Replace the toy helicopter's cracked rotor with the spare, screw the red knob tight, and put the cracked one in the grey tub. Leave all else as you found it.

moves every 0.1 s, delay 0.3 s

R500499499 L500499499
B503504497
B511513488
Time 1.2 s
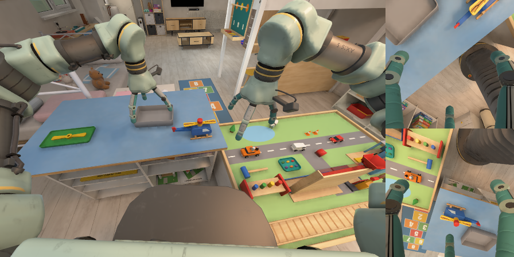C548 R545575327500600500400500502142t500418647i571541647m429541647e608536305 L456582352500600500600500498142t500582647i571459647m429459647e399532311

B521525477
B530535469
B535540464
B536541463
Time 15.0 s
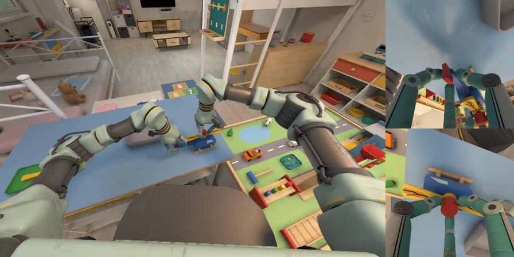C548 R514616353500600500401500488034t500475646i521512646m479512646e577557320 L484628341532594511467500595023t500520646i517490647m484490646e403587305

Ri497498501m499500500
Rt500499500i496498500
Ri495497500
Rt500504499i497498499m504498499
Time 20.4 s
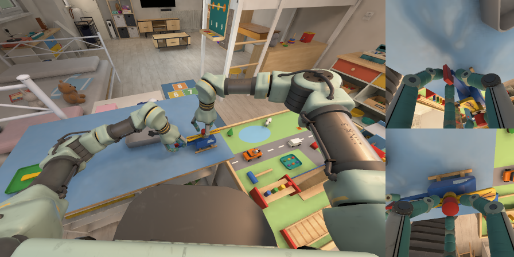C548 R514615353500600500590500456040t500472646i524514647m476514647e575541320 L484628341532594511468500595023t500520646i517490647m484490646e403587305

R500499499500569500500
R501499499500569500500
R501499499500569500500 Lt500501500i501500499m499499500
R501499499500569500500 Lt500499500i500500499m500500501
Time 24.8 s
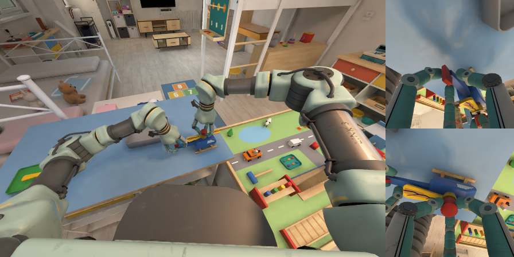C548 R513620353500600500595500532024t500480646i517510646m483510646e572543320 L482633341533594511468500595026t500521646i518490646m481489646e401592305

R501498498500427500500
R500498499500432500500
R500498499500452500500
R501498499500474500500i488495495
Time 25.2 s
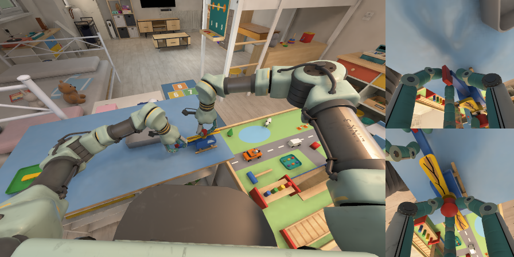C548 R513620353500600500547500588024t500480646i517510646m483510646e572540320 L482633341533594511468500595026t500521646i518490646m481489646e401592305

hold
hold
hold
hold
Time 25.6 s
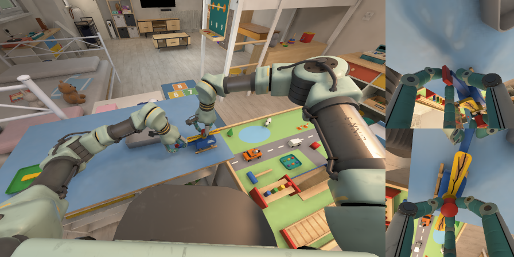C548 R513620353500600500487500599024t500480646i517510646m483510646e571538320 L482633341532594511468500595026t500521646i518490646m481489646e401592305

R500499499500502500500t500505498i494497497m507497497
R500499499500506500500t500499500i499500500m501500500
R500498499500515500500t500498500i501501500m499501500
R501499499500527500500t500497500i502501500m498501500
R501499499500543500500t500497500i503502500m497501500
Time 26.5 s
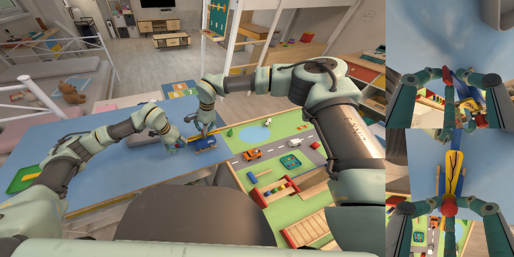C548 R513620354500600500513500599030t500476646i519512646m481512647e571539320 L482633341533594511468500595026t500521646i518490646m481489646e401592305

R501498499500568500500
R500499499500568500500i501500500
R500499499500569500500
R501499499501569500500
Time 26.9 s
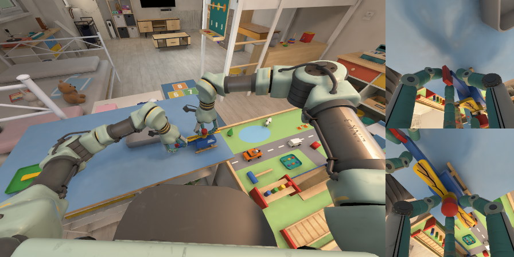C548 R515615353500600500578500563039t500473646i523514647m476514647e574536320 L484628341532594511467500595026t500521646i518490646m481489646e403587305

R501498499500569500500
R501499499500568500500e501513501
R501498499500568500500
R501499499500568500500
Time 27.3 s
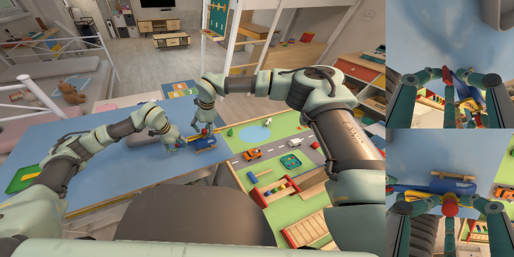C548 R515615353500600500599500486040t500473646i524514647m476514647e575539320 L484628341532594511468500595026t500521646i518490646m481489646e403587305

R500499498500568500500
R500499498500569500500
R500499498500569500500
R501499499500569500500e500516501
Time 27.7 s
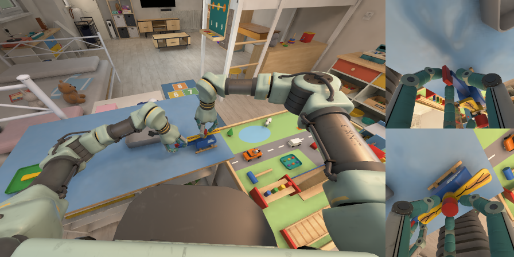C548 R515615353500600500558500419040t500473646i524514647m476514647e576543320 L484628341532594511468500595026t500521646i518490646m481489646e403587305

R501499499500568500500
R501499499500568500500
R500498499500568500500
R500499499500568500500
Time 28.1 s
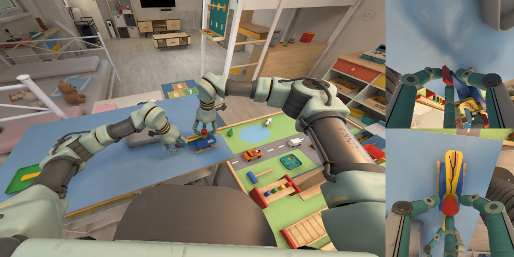C548 R515615353500600500481500402040t500473646i524514647m476514647e577547320 L484628341532594511467500595026t500521646i518490646m481489646e403587305

R500499499500565500500
R501499499500546500500
R501498499500525500500
hold
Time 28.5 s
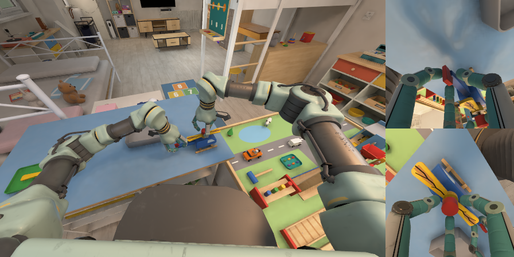C548 R515614353500600500416500446040t500473646i524514647m476514647e577552320 L484628341532594511467500595026t500521646i518490646m481489646e403587305

hold
hold
hold
R500499498t500504501i496497500m505497500
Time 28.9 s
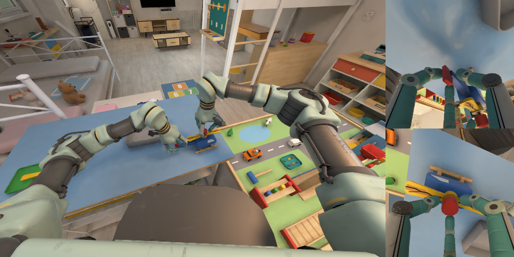C548 R515614353500600500401500484040t500473646i524514647m476514647e577554320 L484628341532594511468500595026t500521646i518490646m481489646e403587305

hold
R500500498t500504500i496497500m505497500
Rt500506500i495498500m505497500
Rt500506500i495498500m505497500
Rt500501500i495498500m505497500
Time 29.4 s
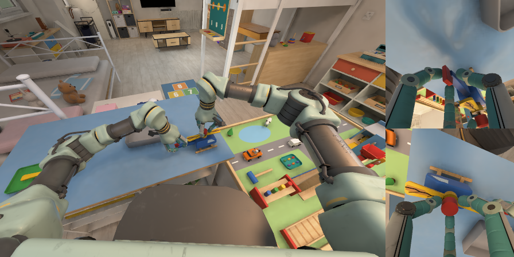C548 R515614353500600500401500485032t500476647i521512647m480512647e577554320 L484628341532594511468500595026t500521646i518490646m481489646e403587305

Rt500503498i497498498m504498498
Rt500507496i492495496m508495495
Rt500511495i488493494m513493493
Rt500511495i488493494m513493493
R501498499500487500500
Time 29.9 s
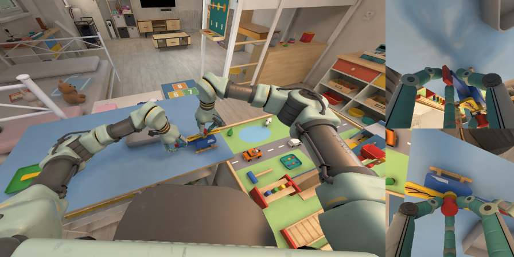C548 R515615353500600500401500485026t500479647i518510647m483510647e577554320 L484628341532594511467500595026t500521646i518490646m481489646e403587305

R501498499500464500500t500510496
R500497499500444500500
R500497499500433500500
R500498499500430500500
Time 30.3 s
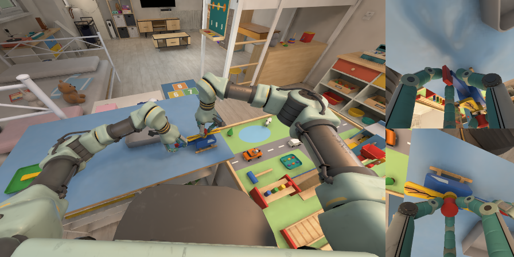C548 R515615353500600500402500481024t500480646i517510646m483510647e577554320 L484628341532594511467500595026t500521646i518490646m481489646e403587305

R501498499500429500500
R501498498500428500500
R501498498500428501500e499491500
R500498498500428501500
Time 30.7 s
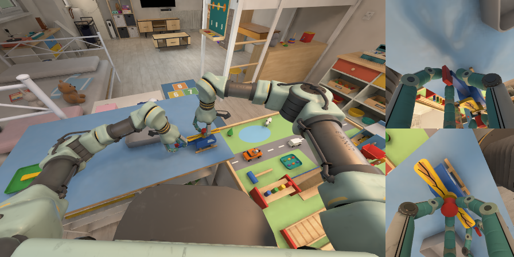C548 R515615353500600499438500422024t500480646i517510646m483510647e577549320 L484628341532594511468500595026t500521646i518490646m481489646e403587305

R500498499500428500500
R500498499501428500500
R500498499500429500500
R501498499500429500500
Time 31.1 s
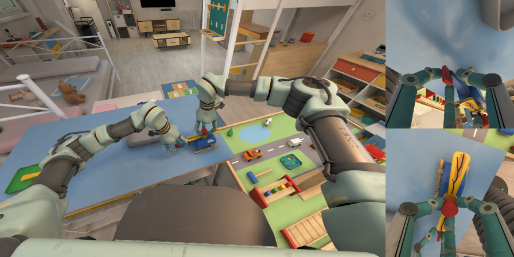C548 R515615353500600499528499404024t500480646i517510646m483510647e576544320 L484628341532594511468500595026t500521646i518490646m481489646e403587304

R501498499500428500500m512492493
R501498498500428500500
R501498498500428500500
R501498498500429500500
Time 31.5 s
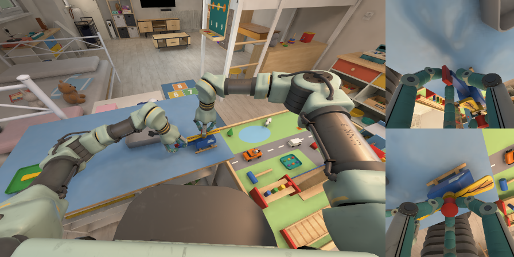C548 R513619353501600500585499448024t500480646i517510646m483510647e573545320 L482633341532594511468500595026t500521646i518490646m481489646e401592306

R501498499500429500500
R500498499500428500500 Lm500501500
R500498499500428500500
R500498499500428500500
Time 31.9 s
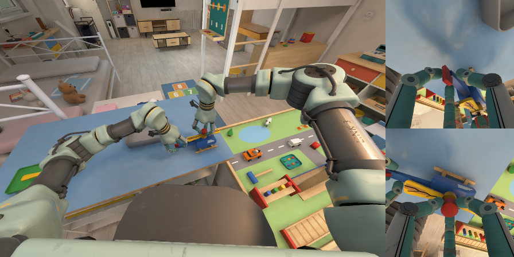C548 R513619353501600500595499530024t500480646i517510646m483510646e573542320 L482633341533594511468500595026t500521646i518490646m481489646e401592305

R501498499500428500500
R501497499500441500500
R501495499500464500500
R500491499500484500500
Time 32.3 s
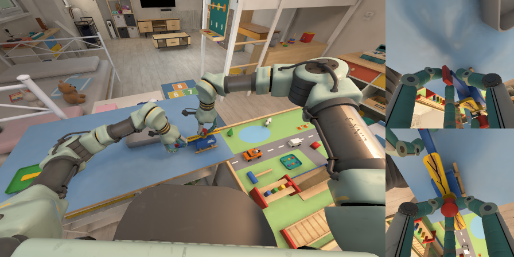C548 R513619353500600500540499591024t500480646i517510646m483510646e572539320 L482633341532594511468500595026t500521646i518490646m481489646e401592306

R501488499t500508497i490495495m510493495
R500488498t500507497i492496496m508494496
R501491498 Lm501501501
hold
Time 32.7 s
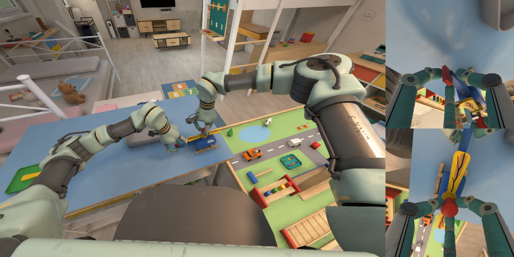C548 R513618353500600500489500599023t500480646i517509646m483510646e571537319 L482633341533594511468500595026t500521646i518490646m481489646e401592306

R501498499
hold
hold
hold
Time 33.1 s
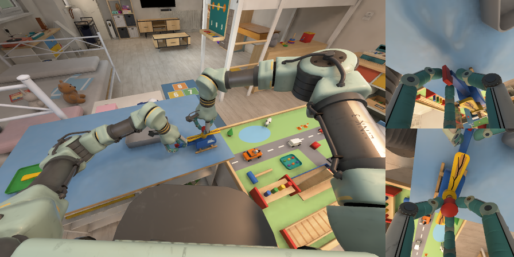C548 R513615353500600500488500599024t500480646i517510646m483510646e572535319 L482633341533594511468500595026t500521646i518490646m482489647e401592306

R515497493501507504500 L496487498t500504500i504498500m497498499
R531495486502514508500 L495475498500500501500t500513500i511494500m488493499
R547493480503523513500e574512477 L507462501499499504500t500519500i517490500m482490499
R554494477503528516500e584516467 L524458506497499509500m486492500
R557496476502531519500 L543463513496499513500
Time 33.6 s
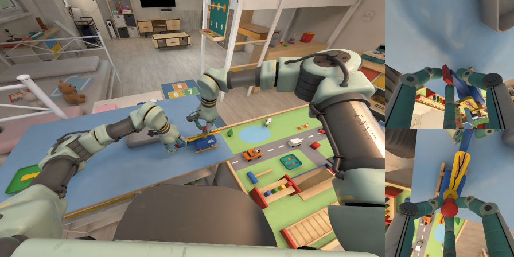C548 R515615352498600501492499600024t500480646i517510646m483510646e573535319 L481631341533594511468500595030t500523646i520489646m480488647e401591306

R556498477501531519500 L555472517494499516500
R550499479500527517500 L561482519494498517500
R541501481499520513500 L562488520494498517500
R525501487499512508500 L554494517496499514500
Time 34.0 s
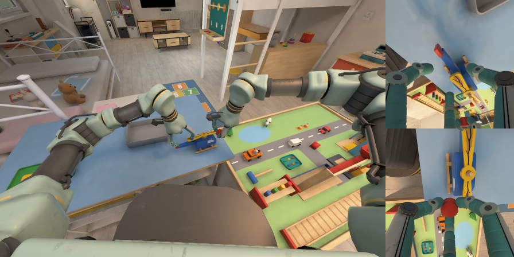C548 R533613346480598508525497597024t500480646i517510646m483510646e600539308 L490618344523597508467500594065t500540646i535480646m465480647e409581315

R511500493 L543498513497499511500
L525501508
hold
hold
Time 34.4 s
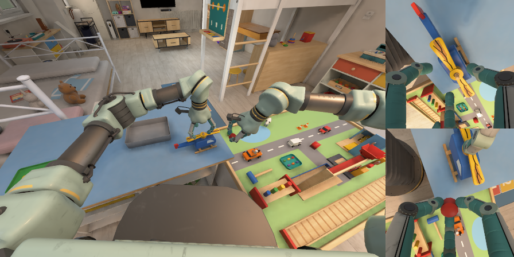C548 R545614340468594513547503588024t500480646i517510646m483510646e620546292 L510615351502600500466500594066t500541646i536479646m465479647e443565326

hold
hold
hold
hold
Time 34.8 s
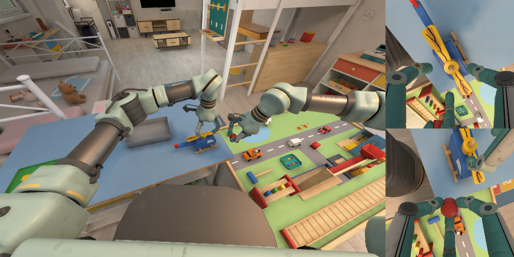C548 R545614340468594513547503588024t500480646i517510646m483510646e620546292 L513616352500600500465500594066t500541646i536479646m465479647e448564326

hold
R497499499 L498499499
L497499499
hold
hold
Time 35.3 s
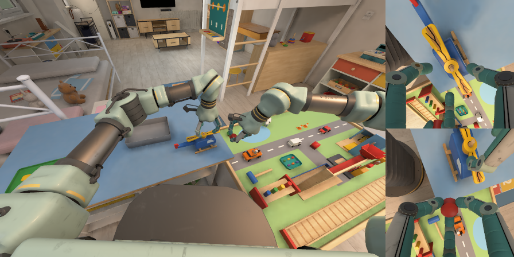C548 R545614340468594513547503588024t500480646i517510646m483510646e620546292 L514616352500600500465500594066t500541646i536479646m465479647e448564326

hold
L499506498t500496500i497502500m504502500
L498513498500501500500i496502500
L498518498t500495500i496502500m504503500
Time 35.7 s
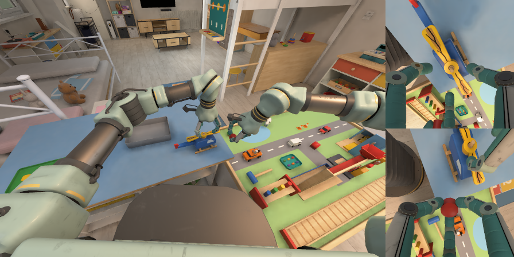C548 R545614340468594513547503588024t500480646i517510646m483510646e620546292 L513616352500600500465500594066t500541646i536479646m465479647e448564326

L498519498t500496500i496502500m504503500
L499516499t500496500i496502500m504503500
L499512499t500496500i496502500m504502500
L499506499t500496500i496502500m504502500
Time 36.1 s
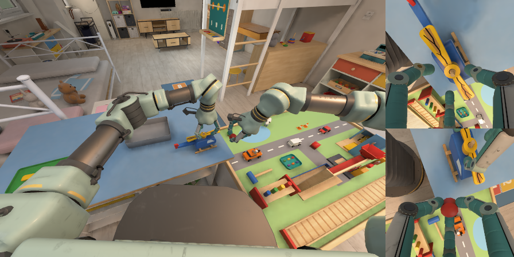C548 R545614340468594513547503588024t500480646i517510646m483510646e620546292 L513620352500600500466500594057t500536646i532481646m468482647e448567326

Lt500496500i496503500m504502500
Lt500496500i496503500m504502500
Lt500496500i496503500m504502500
Lt500498500i496502500m504502500
